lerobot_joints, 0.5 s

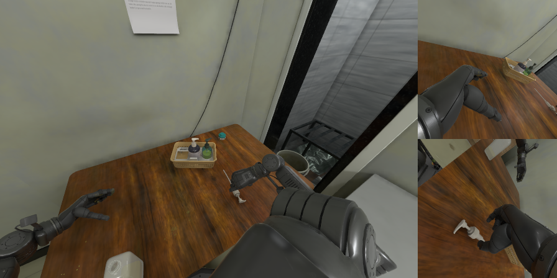R joints -34 33 39 116 81 -78 -89, 245 -418 70, 29 -11 -95, 37 93 0, 35, tips 15 13 124, 15 81 125, 6 43 75, -10 40 66, -22 40 60. L joints 40 26 -41 64 111 -52 -7, 532 54 116, -34 -84 -42, -93 37 0, 96, tips 15 12 123, 21 -103 125, 4 -106 126, -12 -107 122, -27 -103 103. Torso joints 322. Base. Head -42 38. Camera 65 -59 674, 57 -53 -63, -67 -74 1
{"right_j1.pos": -33.9, "right_j2.pos": 33.4, "right_j3.pos": 39.3, "right_j4.pos": 116.5, "right_j5.pos": 81.1, "right_j6.pos": -78.3, "right_j7.pos": -88.7, "right_grip.pos": 36, "right_thumb_x.pos": 14.8, "right_thumb_y.pos": 12.6, "right_thumb_z.pos": 124.5, "right_index_x.pos": 15.2, "right_index_y.pos": 81.4, "right_index_z.pos": 125.3, "right_middle_x.pos": 5.9, "right_middle_y.pos": 43.2, "right_middle_z.pos": 74.6, "right_ring_x.pos": -9.7, "right_ring_y.pos": 40.3, "right_ring_z.pos": 66.1, "right_little_x.pos": -21.5, "right_little_y.pos": 39.5, "right_little_z.pos": 59.9, "left_j1.pos": 40.0, "left_j2.pos": 25.7, "left_j3.pos": -41.5, "left_j4.pos": 63.7, "left_j5.pos": 111.2, "left_j6.pos": -52.4, "left_j7.pos": -6.9, "left_grip.pos": 100, "left_thumb_x.pos": 14.8, "left_thumb_y.pos": 12.3, "left_thumb_z.pos": 123.0, "left_index_x.pos": 21.3, "left_index_y.pos": -103.2, "left_index_z.pos": 125.1, "left_middle_x.pos": 3.8, "left_middle_y.pos": -106.5, "left_middle_z.pos": 125.5, "left_ring_x.pos": -12.3, "left_ring_y.pos": -107.2, "left_ring_z.pos": 121.6, "left_little_x.pos": -27.5, "left_little_y.pos": -103.0, "left_little_z.pos": 103.0, "t1.pos": 321.6, "forward.pos": 0.0, "left.pos": 0.0, "turn_left.pos": 0.0, "pan.pos": -41.9, "tilt.pos": 38.0}

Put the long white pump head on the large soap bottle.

{"right_j1.pos": -32.8, "right_j2.pos": 31.0, "right_j3.pos": 35.5, "right_j4.pos": 110.7, "right_j5.pos": 78.6, "right_j6.pos": -74.3, "right_j7.pos": -93.7, "right_grip.pos": 30, "right_thumb_x.pos": 15.1, "right_thumb_y.pos": 15.0, "right_thumb_z.pos": 124.3, "right_index_x.pos": 15.4, "right_index_y.pos": 78.6, "right_index_z.pos": 125.2, "right_middle_x.pos": 6.0, "right_middle_y.pos": 43.2, "right_middle_z.pos": 74.5, "right_ring_x.pos": -9.7, "right_ring_y.pos": 40.2, "right_ring_z.pos": 66.6, "right_little_x.pos": -21.5, "right_little_y.pos": 38.5, "right_little_z.pos": 59.7, "left_j1.pos": 40.0, "left_j2.pos": 25.7, "left_j3.pos": -41.5, "left_j4.pos": 63.8, "left_j5.pos": 111.2, "left_j6.pos": -52.4, "left_j7.pos": -6.9, "left_grip.pos": 100, "left_thumb_x.pos": 14.7, "left_thumb_y.pos": 12.3, "left_thumb_z.pos": 123.2, "left_index_x.pos": 21.4, "left_index_y.pos": -106.0, "left_index_z.pos": 124.0, "left_middle_x.pos": 3.9, "left_middle_y.pos": -106.4, "left_middle_z.pos": 125.6, "left_ring_x.pos": -12.2, "left_ring_y.pos": -106.4, "left_ring_z.pos": 121.6, "left_little_x.pos": -27.7, "left_little_y.pos": -104.6, "left_little_z.pos": 102.2, "t1.pos": 321.6, "forward.pos": 0.0, "left.pos": 0.2, "turn_left.pos": 0.0, "pan.pos": -41.9, "tilt.pos": 38.0}
